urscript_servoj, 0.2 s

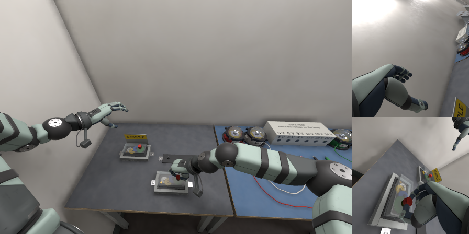R joints 90 19 84 110 47 8 -82, 381 88 63, -1 2 -100, 16 99 2, 6, tips 15 25 90, 16 50 91, 5 37 56, -8 35 50. L joints 163 34 -51 119 -70 -2 -66, 465 365 259, 58 -28 -77, -70 33 -64, 67, tips 12 1 104, 17 -79 105, 3 -79 105, -11 -79 102. Torso joints 689. Base. Camera 134 25 630, 72 21 -66, 28 -96 0
servoj([1.5696, 0.3232, 1.4680, 1.9219, 0.8163, 0.1338, -1.4332]) # right
rq_move(236) # right
set_thumb([0.015, 0.025, 0.090]) # right
set_index([0.016, 0.050, 0.091]) # right
set_middle([0.005, 0.037, 0.056]) # right
set_ring([-0.008, 0.035, 0.050]) # right
servoj([2.8443, 0.5875, -0.8902, 2.0782, -1.2180, -0.0355, -1.1461]) # left
rq_move(43) # left
set_thumb([0.012, 0.001, 0.104]) # left
set_index([0.017, -0.079, 0.105]) # left
set_middle([0.003, -0.079, 0.105]) # left
set_ring([-0.011, -0.079, 0.102]) # left
set_torso([0.689])
set_base([0.000, 0.000, 0.0000])

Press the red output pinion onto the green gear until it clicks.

servoj([1.5546, 0.3178, 1.4551, 1.9124, 0.8048, 0.1442, -1.4468]) # right
rq_move(255) # right
set_thumb([0.018, 0.047, 0.078]) # right
set_index([0.020, 0.031, 0.077]) # right
set_middle([0.005, 0.038, 0.055]) # right
set_ring([-0.008, 0.036, 0.048]) # right
servoj([2.8415, 0.5897, -0.8873, 2.0721, -1.2166, -0.0360, -1.1420]) # left
rq_move(44) # left
set_thumb([0.012, 0.000, 0.104]) # left
set_base([0.000, 0.000, 0.0001])
